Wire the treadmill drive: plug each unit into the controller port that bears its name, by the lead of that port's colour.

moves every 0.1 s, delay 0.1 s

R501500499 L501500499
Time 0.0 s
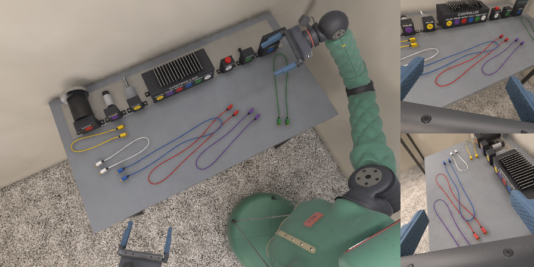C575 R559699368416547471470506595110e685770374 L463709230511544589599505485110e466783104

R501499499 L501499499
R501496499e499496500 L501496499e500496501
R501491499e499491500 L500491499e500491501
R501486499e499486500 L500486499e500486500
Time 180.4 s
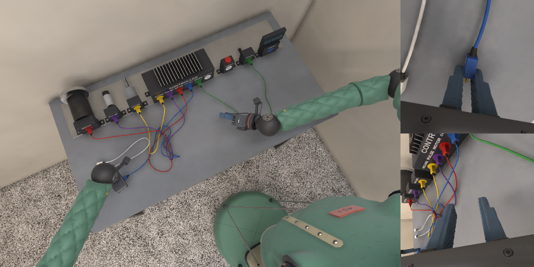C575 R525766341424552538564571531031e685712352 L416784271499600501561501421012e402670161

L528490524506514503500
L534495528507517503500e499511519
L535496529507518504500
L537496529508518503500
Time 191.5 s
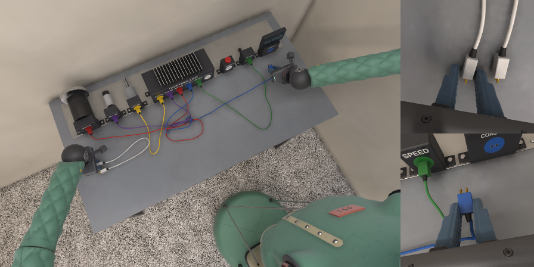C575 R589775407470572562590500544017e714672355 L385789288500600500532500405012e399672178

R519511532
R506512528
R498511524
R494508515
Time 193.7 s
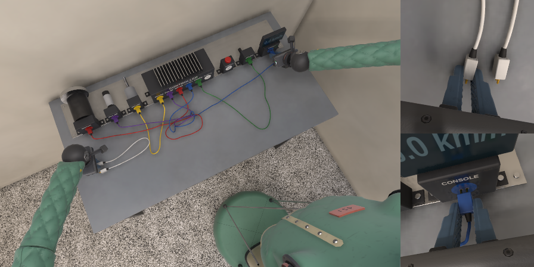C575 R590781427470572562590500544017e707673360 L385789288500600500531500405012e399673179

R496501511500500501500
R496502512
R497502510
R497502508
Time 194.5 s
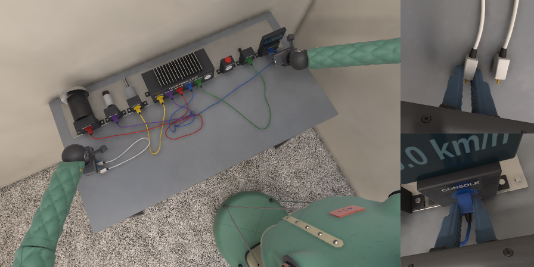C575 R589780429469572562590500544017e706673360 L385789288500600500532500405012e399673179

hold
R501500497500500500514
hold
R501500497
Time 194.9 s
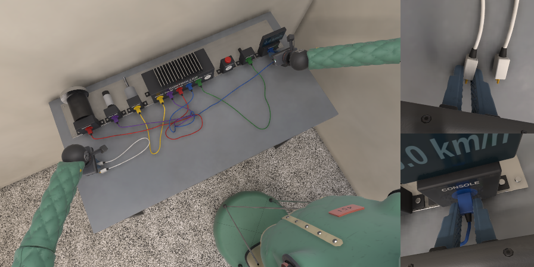C575 R589781429469572562590500544018e706673360 L385789288500600500531500405012e399672178

hold
hold
hold
R502498497 L501497499
R504493493 L501492499
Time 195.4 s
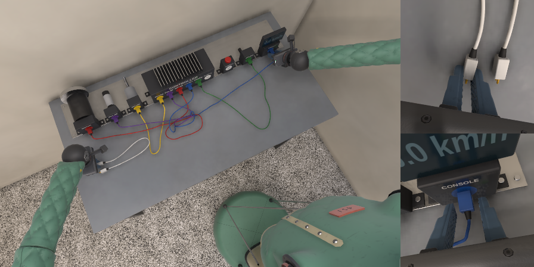C575 R589780428469572562590500544031e707673360 L385788288500600500531500405012e399672178

R504486486 L503486501501501500500
R502481478500500501500 L509482504502503500500
R492481469498500503500 L518482509504507501500
R480488464497500506500 L529487514506512501500e499496502
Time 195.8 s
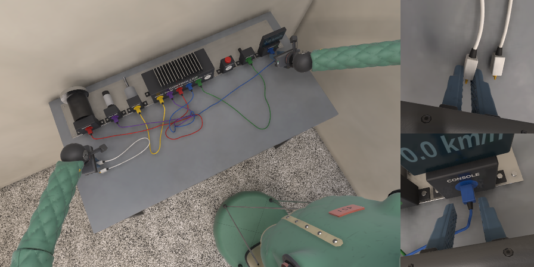C575 R590774421469572562590501544031e712670357 L388783289500600502529502404012e399670176

R467493460496500508500 L539492519508515501500e500500505
R460497458496500509500 L544495522509517501500e500502507
R457497459496500509500 L545497523510517500500
R456498457495500510500 L545496523510518500500
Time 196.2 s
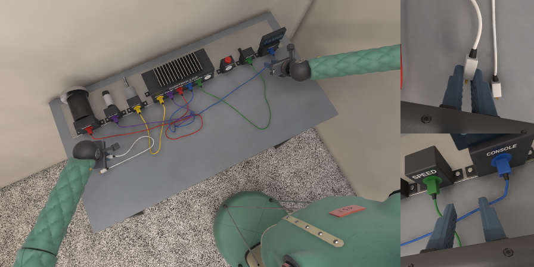C575 R577771405461572558589514543031e708675358 L403779298499599513507513401012e399670178

R457498458495500510500 L545496521510517499500
R457498458496500510500e478519507 L546496521510517499500
R457498458496500509500 L546496522509518498500
R456497458496499509500 L546495522509518497500
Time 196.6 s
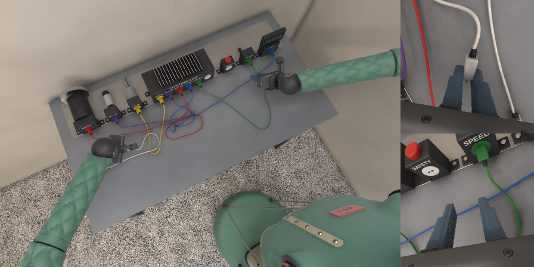C575 R559770387452569553586528542031e700683360 L421778308504596527483527405012e399673181

R457498458495499510500 L546496522509517496500
R457497457495500510500 L548495522510517496500e502509517
R456497457496500510500 L548495522509518496500e502509520
R457498458496500510500 L546495520509517495500e503510521
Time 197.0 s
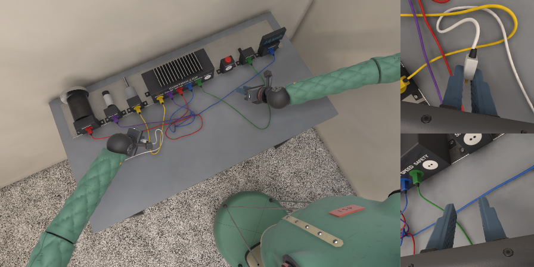C575 R541769370443566548582542539031e689694361 L440776318517592536462540416012e400676187

R456498458496500510500 L549496521508518494500
R457497458496499510500 L547495520508517494500
R458497458496499509500e466529497 L547495520508517494500
R458497458495500509500e465529495 L547495519507517494500
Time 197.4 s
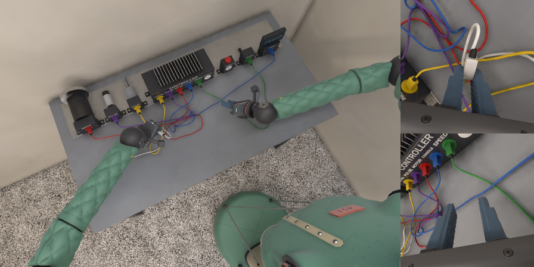C575 R524768352434561544575555537031e676707359 L458774327533585540447552433012e401682196

R457496457495500510500e463532492 L549495520507518493500
R459497459496500510500e465532489 L548494519506518492500
R465497465497500508500e469528489 L547495518506517492500
R474498473497499506500 L545494518505516492500
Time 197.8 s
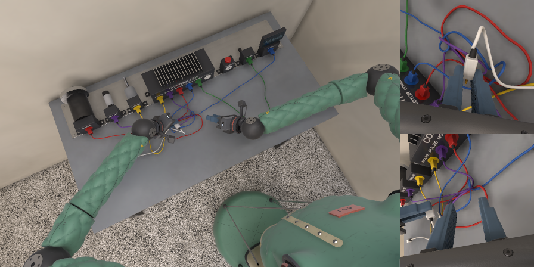C575 R507767335426555540567567532031e662719355 L478772336551577537438563454012e404688207

R485499485498499504500 L538497514504513494500
R494500492 L529497510503510495500
L517498506502506497500
L506499501
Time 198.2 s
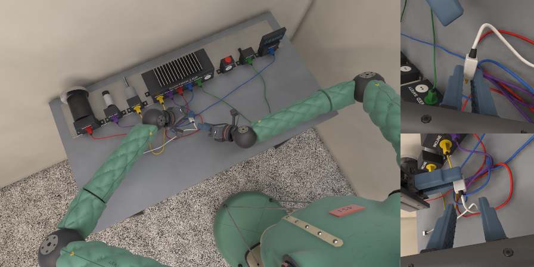C575 R501766329424552538564570531031e659723353 L491770341563571532437571468012e408694215

hold
hold
hold
R501500500
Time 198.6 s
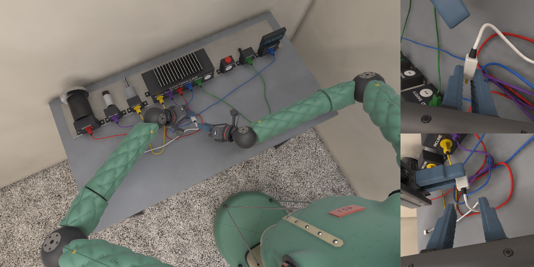C575 R501766329424552538564570531031e659723353 L492770342564570531437571469012e408694215

hold
R501500500
hold
R501500500
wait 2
R497502504
R491504509
R486506513
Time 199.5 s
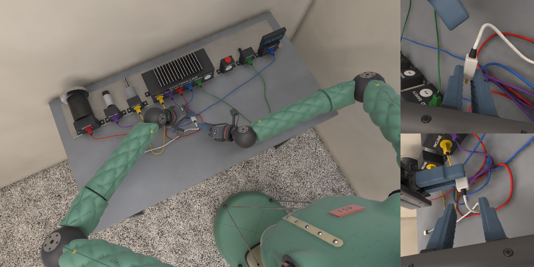C575 R500767330424552538564571531031e658722354 L492770342564570531437571469012e408694215

R483508515501501500500
R484507513
R488506510
R495504506
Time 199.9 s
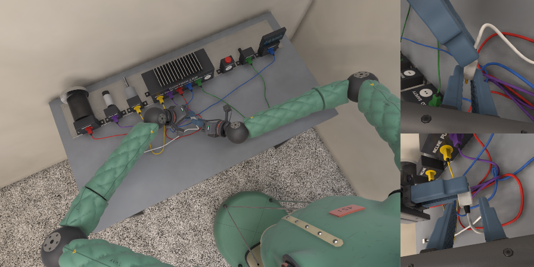C575 R493769336424552539564570531031e652723354 L492770342564570531437571469012e408694215

hold
R501500499
R501500499500500501469
hold
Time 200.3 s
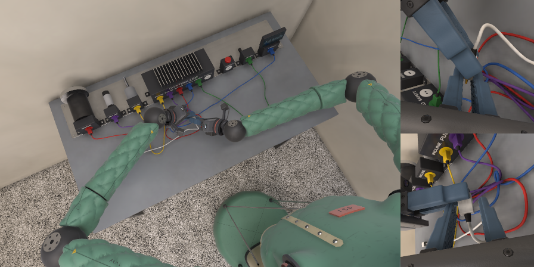C575 R492770337424552539564570531025e652723354 L492770342564570531437571469012e408694215

R501500500
hold
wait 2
L501500499500500500516
hold
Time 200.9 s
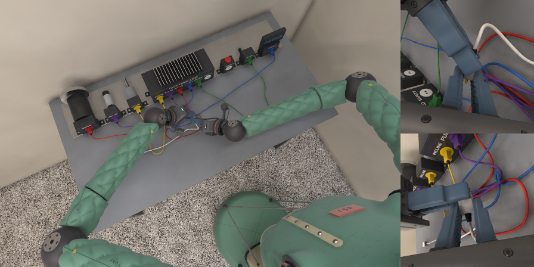C575 R492770337424551539564571531017e652723354 L492770342564570531437571469012e408694215

hold
hold
L498497498
L493491495
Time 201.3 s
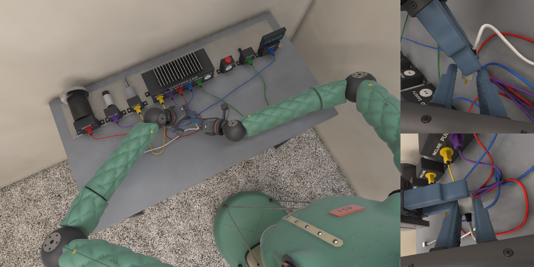C575 R492770337424551539564571531017e652723354 L491770341564570531437571469028e408694214

R504501503501500498500 L492487491499497502500
R509502510503500494500 L496487486498493504500
R514504519505500489500 L504492483497490506500
R520505528507500485500e497470522 L514499480496486507500
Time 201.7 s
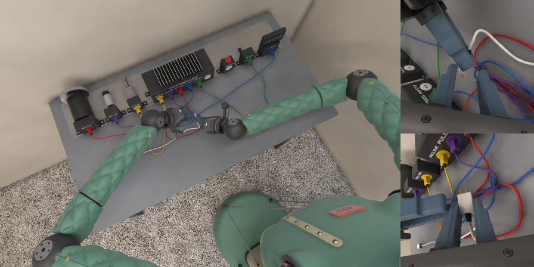C575 R495771341428555541569564534017e652720357 L490765336558574534436567462028e405689210

R524506533508500482500 L520504479495483508500
R525505534508500481500 L523506478494482508500
R525505534508500481500 L523506477493482507500
R525505533508500482500 L523506477493482507500e506513504
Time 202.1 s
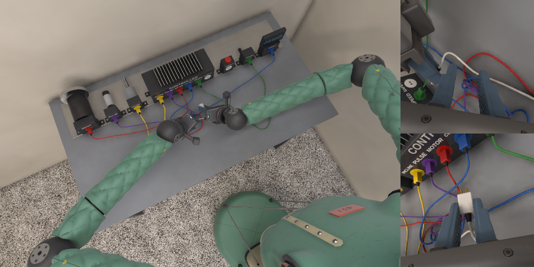C575 R504773355443566549582540541017e651707365 L498767328540583540442556441028e405689208

R525505534509500482500 L523505478493482507500
R525505534509501481500 L523505477492482506500
R523506534508501482500 L522506477492482505500
R518507533507500484500 L523506477492482505500
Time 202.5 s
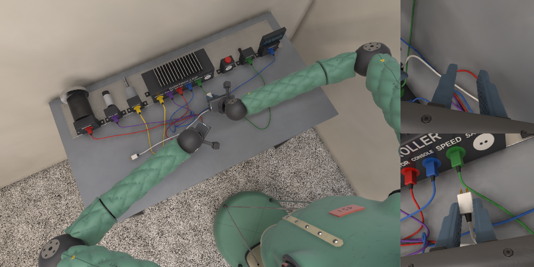C575 R513775370461572558589513544017e650698370 L507770319523589538455545423028e408697210

R512510532506500488500 L524506476491482505500
R502512529503500493500 L523505476490482504500
R496511524501500497500 L523505475490483504500
R494507517 L524505475490483503500
